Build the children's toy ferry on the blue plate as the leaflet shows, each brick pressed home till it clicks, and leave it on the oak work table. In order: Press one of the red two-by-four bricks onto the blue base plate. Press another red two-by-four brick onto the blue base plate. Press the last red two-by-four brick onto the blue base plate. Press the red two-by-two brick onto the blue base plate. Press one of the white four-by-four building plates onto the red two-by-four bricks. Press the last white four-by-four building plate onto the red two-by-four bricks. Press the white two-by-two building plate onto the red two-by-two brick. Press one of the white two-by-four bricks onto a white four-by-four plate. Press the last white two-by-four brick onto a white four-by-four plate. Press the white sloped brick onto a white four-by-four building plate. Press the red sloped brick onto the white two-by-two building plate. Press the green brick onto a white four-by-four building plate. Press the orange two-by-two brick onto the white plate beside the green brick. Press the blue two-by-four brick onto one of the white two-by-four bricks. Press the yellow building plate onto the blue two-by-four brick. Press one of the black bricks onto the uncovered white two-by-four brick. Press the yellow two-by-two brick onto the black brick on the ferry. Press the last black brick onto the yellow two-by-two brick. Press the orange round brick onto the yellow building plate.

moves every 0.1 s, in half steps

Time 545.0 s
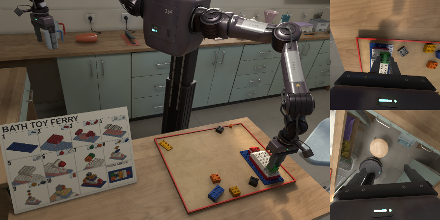C535 R369607519500600500420500560110e405521584 L621674415500600500405500469025e618564479

L500524502
L498518502
L498510506
L499504508
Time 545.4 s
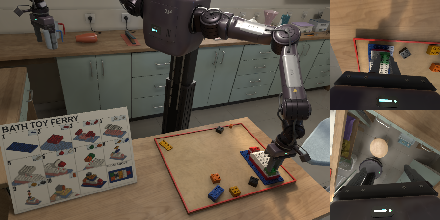C535 R369607519500600500420500560110e405521584 L621678415500600500405500469025e617565477

L498502506
L498506504
L498512504
L498518504
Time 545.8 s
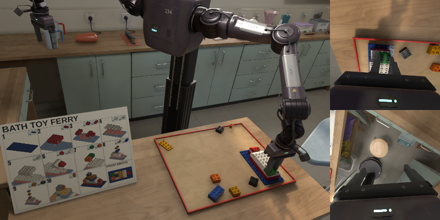C535 R369607519500600500420500560110e405521584 L621679416500600500405500469025e617565477

L498522504
L498526504
L498528504
L498528504502502500500
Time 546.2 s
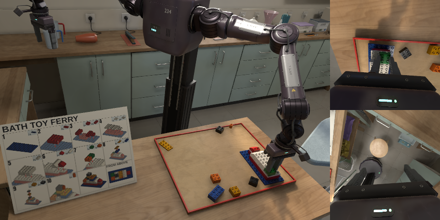C535 R369608520500600500420500560110e405521584 L621679416500600499405500468025e617566477

hold
hold
L498512504
L498500504
L498494502
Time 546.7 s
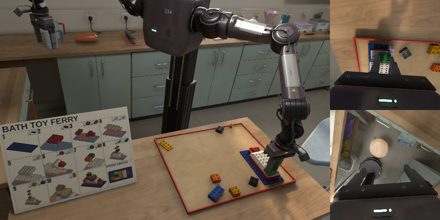C535 R369607519500600500420500560110e405521584 L621679416500600500405500469025e617565477

L500490502
L500490502
L498494504
hold
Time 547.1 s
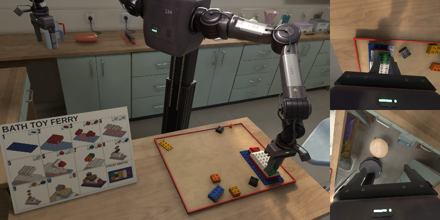C535 R369607519500600500420500560110e405521584 L621678416500600500405500469025e617565478

hold
hold
L500502500
hold
